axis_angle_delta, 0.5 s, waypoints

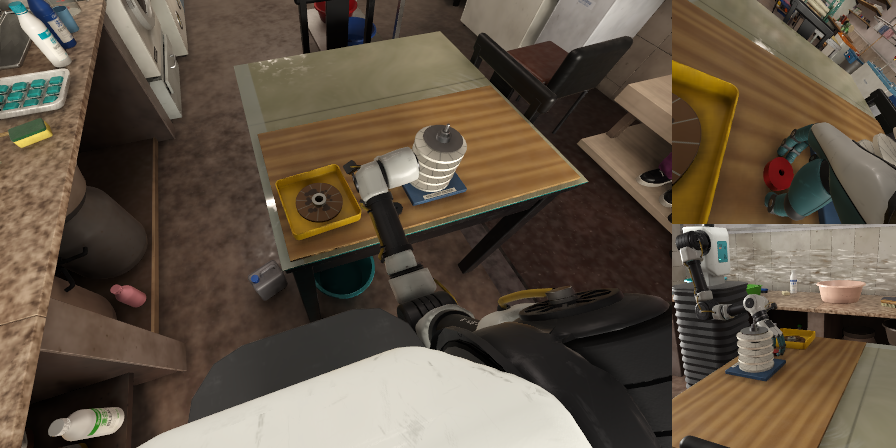R 514 -300 27, 0 0 -100, 94 -35 0, 49, tips 15 14 125, 24 79 126, 6 76 126, -10 40 66, -22 39 59. Base. Camera 69 -25 670, 48 -16 -86, -31 -95 1

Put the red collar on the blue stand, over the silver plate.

position: 0.0 0.0 -0.2; rotation: -0.23 -0.97 0.01 0.1; gripper: 2.0; thumb: 0.1 1.2 -0.1; index: -0.1 -1.2 -0.1; middle: 0.0 -1.1 -0.1; ring: 0.0 0.0 -0.2; little: 0.1 0.0 -0.1
base: 0.0 0.0 0.0
